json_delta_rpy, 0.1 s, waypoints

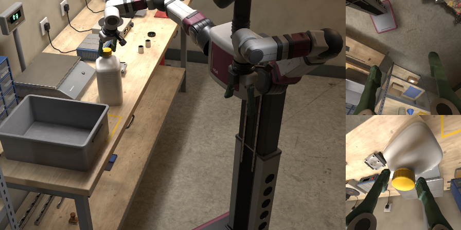R 309 -649 272, 4 -34 -94, 99 13 0, 56. L 271 287 501, 0 0 -100, 0 100 0, 100. Camera 1081 1220 1340, -42 -69 -59, -85 52 -1

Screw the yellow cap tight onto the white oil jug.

{"right": {"position": {"x": 0.4, "y": -2.9, "z": -0.4}, "rotation": {"roll": 9.8, "pitch": 1.4, "yaw": 7.8}}, "left": {"position": {"x": 0.0, "y": -0.1, "z": 0.4}}}
